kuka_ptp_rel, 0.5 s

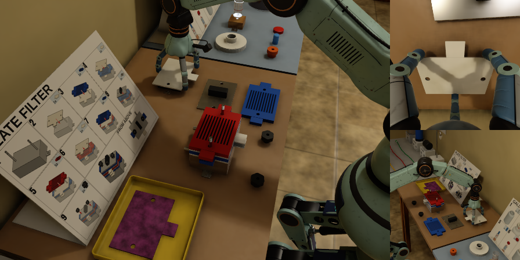R joints 15 45 62 3 62 -83, 598 -162 31, 0 -1 -100, 39 92 -1, 126, tips 0 -71 148, 59 31 148, -65 38 146. Torso joints 147. Camera 176 647 707, 29 -63 -72, -91 -42 0

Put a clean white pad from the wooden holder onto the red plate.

PTP_REL {A1 0.12, A2 -1.92, A3 -0.96, A4 -0.04, A5 2.87, A6 0.03}
GRIP(111.4)
SET_index({index_x 0.2, index_y 1.5, index_z 0.0})
SET_middle({middle_x 0.0, middle_y -1.3, middle_z 0.1})
